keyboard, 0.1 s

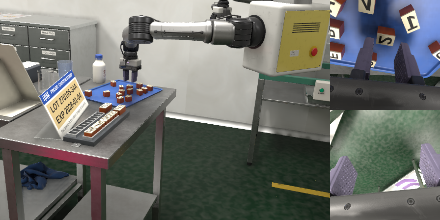R 318 271 2099, 0 100 0, 86 0 51, 94. L -147 509 1800, 0 100 0, -91 0 43, 33. Base. Camera 572, 2 35 94, 100 -5 0

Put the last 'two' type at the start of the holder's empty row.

-
